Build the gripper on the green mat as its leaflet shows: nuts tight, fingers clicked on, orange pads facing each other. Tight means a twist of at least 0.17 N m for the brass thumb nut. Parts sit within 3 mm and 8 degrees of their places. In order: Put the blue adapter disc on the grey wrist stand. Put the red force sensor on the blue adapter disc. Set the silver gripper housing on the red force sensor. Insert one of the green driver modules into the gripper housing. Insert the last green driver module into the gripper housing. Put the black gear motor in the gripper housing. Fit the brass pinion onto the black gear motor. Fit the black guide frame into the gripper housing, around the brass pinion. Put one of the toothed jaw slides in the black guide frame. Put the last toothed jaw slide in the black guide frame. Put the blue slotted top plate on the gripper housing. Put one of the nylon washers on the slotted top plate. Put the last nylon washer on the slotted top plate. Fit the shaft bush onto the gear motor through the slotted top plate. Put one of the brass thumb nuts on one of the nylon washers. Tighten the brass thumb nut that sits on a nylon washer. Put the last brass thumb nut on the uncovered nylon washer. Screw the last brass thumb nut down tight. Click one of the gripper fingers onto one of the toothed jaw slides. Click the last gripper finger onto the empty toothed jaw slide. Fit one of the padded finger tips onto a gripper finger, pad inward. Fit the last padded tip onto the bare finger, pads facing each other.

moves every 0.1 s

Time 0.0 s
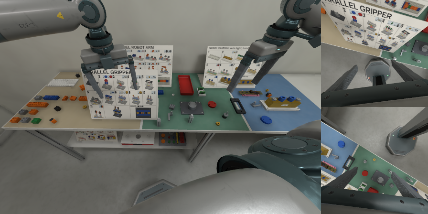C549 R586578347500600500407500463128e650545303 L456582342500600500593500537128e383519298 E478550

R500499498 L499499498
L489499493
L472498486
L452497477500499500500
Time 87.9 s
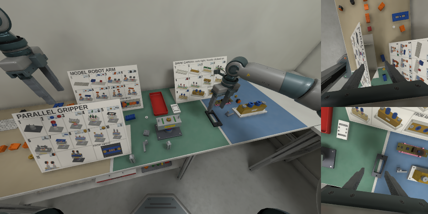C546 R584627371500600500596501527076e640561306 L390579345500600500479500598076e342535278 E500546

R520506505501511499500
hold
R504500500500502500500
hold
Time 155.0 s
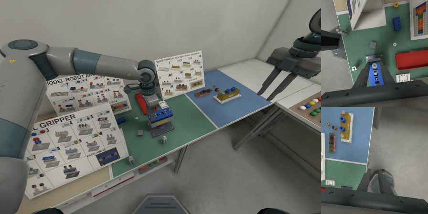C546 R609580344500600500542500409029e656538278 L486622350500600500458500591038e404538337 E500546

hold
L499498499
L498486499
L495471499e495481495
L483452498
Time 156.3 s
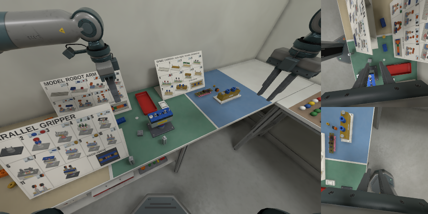C546 R609580344500600500542500409029e657538278 L448584348501600501458500591037e372521314 E500546

L413483493e446513449
L411491493e449516447
L411495493
L413497493
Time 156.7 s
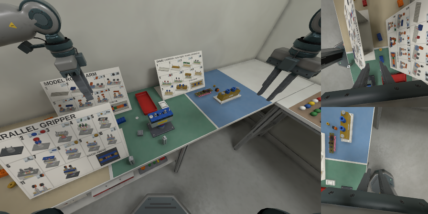C546 R609579344500600500542500409029e657538278 L420580346501600500458500591037e355525297 E500546

L417498493
L426498494
L436499495
L449499496
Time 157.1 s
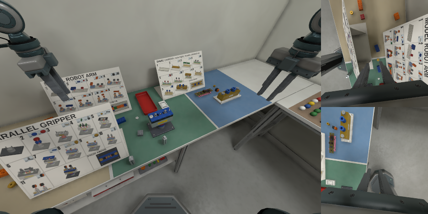C546 R609579344500600500542500409029e657538278 L397580345501600500458500591037e344532283 E500546

L462499496
L476499497
hold
hold
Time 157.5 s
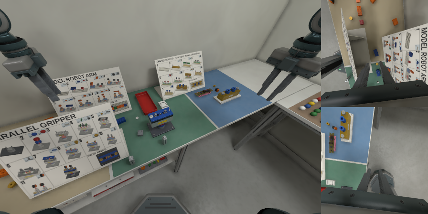C546 R609579344500600500542500409029e657538278 L390580345501600500458500591037e342535277 E500546

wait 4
L501499499
hold
hold
B500498503
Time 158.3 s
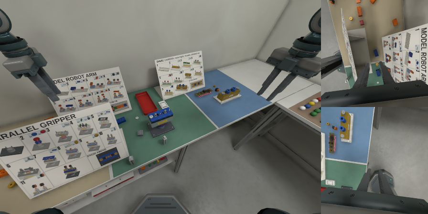C546 R609579344500600500542500409029e657538278 L390580345500600500458500591037e342534278 E500546

B501493512
B502485524
L502499499 B503477537
B504469549
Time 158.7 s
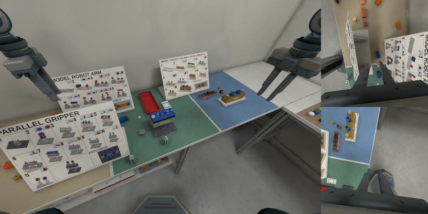C546 R609579344500600500542500409029e658538278 L390580345501600500458500591037e343534278 E500546

B506463559
B507459567
B508456574
B509453577
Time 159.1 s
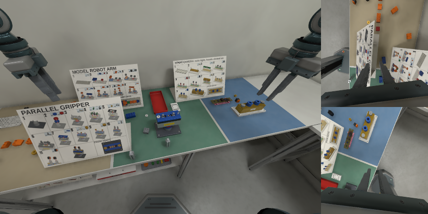C546 R609579344500600500542500409029e657538278 L390580345500600500458500591037e342534278 E500546

B509452578
B508454577
B508456573
B507459567
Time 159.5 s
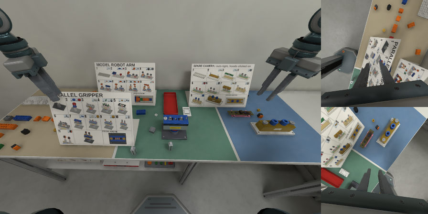C546 R609580344500600500542500409029e656538278 L390579345500600500458500591037e341535278 E500546

B506464559
B504471549
B503478537
B502486524
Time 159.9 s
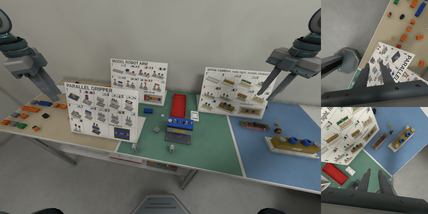C546 R609580344500600500542500409029e656538278 L390579345500600500458500591037e341534277 E500546

B501493511
hold
hold
hold
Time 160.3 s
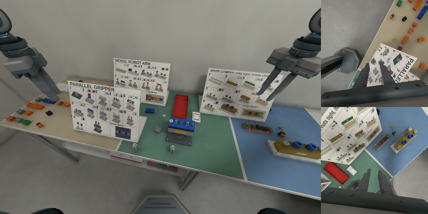C546 R609579344500600500542500409029e657538278 L390580345500600500458500591037e342534278 E500546

hold
hold
R485507504500498500509
R468515509500495500500
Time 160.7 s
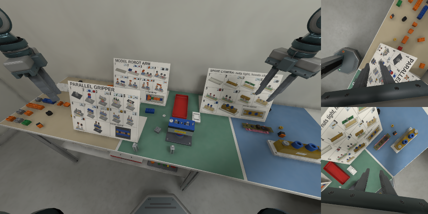C546 R607580345500600500542500409038e656538279 L390579345500600500458500591037e342534278 E500546

R448524516500492500500
R436530521500490500500
R429533523500490500500
R426535523500489500500e463501556
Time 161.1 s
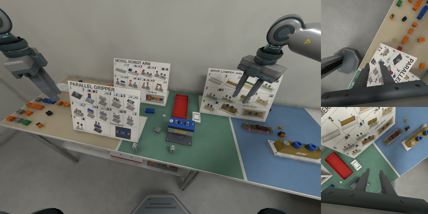C546 R588590351501600499552499414038e650538292 L390580345500600500458500591037e342534278 E500546

R426535523501489501500
R426535523501489501500
R426535523501489501500
R425536524500489501500
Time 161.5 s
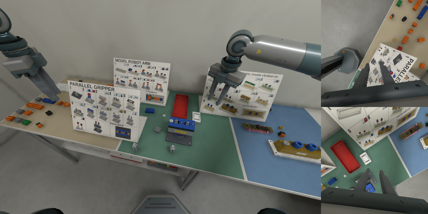C546 R567600358501600500560499420038e636539310 L390579345500600500458500591037e342534278 E500546

R425536524500489501500
R425536524501489501500
R426536524501489501500e437517545
R426535524501489501500e434516541
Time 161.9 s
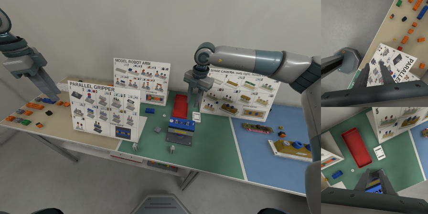C546 R540613367501600499571499429038e618545326 L390580344500600500458500591037e342535277 E500546

R428535523501489501500
R430534523501489500500
R436530521501490500500
R445526518501491500500
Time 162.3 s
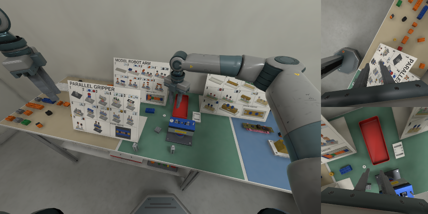C546 R518623374501600499579498438038e597549337 L390579344500600500458500591037e342534277 E500546

R456521514501493501500
R467516511501495501500
R480509508
R490505504
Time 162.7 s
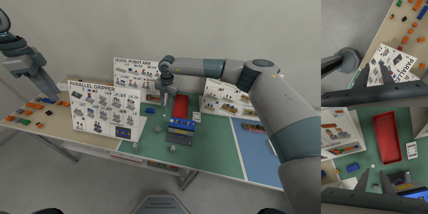C546 R508628378501600499582499443038e584553341 L390579344500600500458500591037e342534277 E500546

R496501501501499501500
hold
hold
R501499499
hold
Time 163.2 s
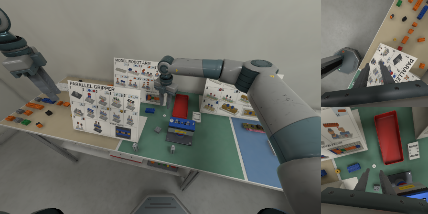C546 R507629378500600500582500443038e583554341 L390579344500600500458500591037e342534277 E500546

hold
hold
hold
R502499499
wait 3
R501511499
R500524499
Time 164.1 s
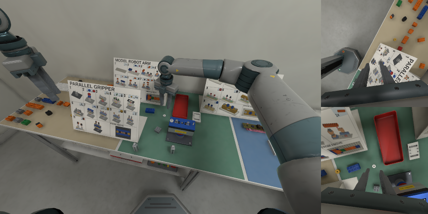C546 R507629378500600500582500443038e584554341 L390579344500600500458500591037e342534277 E500546

R500539499
R500547499
R500547498
R500542498
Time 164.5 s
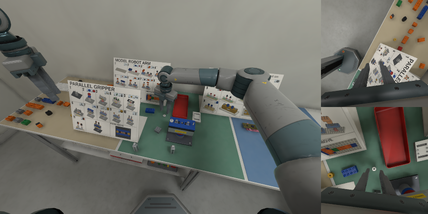C546 R507643378500600499582499443038e582562341 L390579344500600500458500591037e342534277 E500546

R500531498
R500522499
R501512499
R501506499
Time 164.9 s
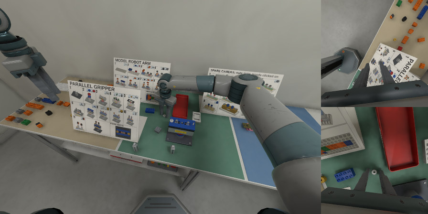C546 R507652378500600500582500443038e581567340 L390579344500600500458500591037e342534277 E500546

R501502499
hold
R501499499500500500476
hold
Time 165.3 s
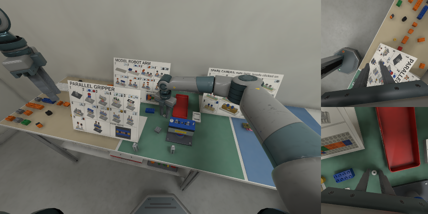C546 R507653378500600500582500443018e581568340 L390579344500600500458500591037e342534277 E500546

hold
hold
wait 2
R501484499
R501466499
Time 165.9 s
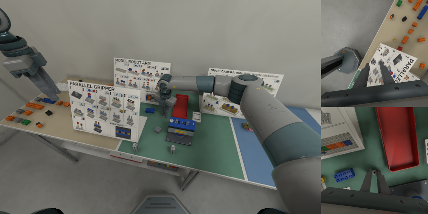C546 R507651378500600500582500443018e581568340 L390579344500600500458500591037e342534277 E500546

R502443498
R504429494500498500500
R510426488500487500500e515456499
R518432479500474500500
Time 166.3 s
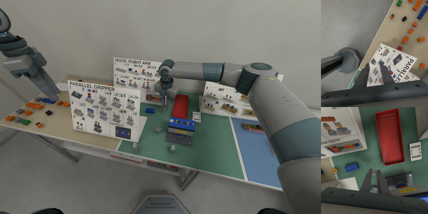C546 R508630376500600501586500449018e585557340 L390579344500600500458500591037e342534277 E500546

R526444470499459500500
R531454463499450500500
R535462459499444499500
R537468457499441499500
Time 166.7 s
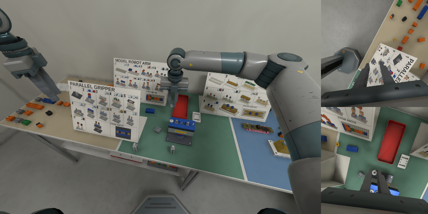C546 R517615366500600501600500500018e596547337 L390580344500600500458500591037e342534277 E500546

R538477456499440499500
R538485455499440500500
R538490455498440500500
R538493456498441500500e540499478
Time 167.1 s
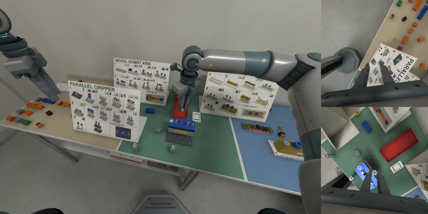C546 R529610352500600501579500561018e610545331 L390580344500600500458500591037e342534277 E500546

R536495458499443499500
R534497461499447499500
R528504467499456500500
R521512475499467500500
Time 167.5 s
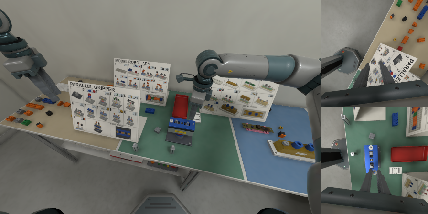C546 R539610341500600501534499594018e621545324 L390580344500600500458500591037e342535277 E500546

R514517484499480500500
R507518491
R503513496
R501507498
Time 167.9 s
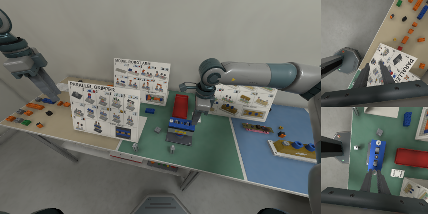C546 R541615338500600500522500598018e624549322 L390580345500600500458500591037e342534277 E500546

hold
hold
hold
R501500499
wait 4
R501500498
hold
hold
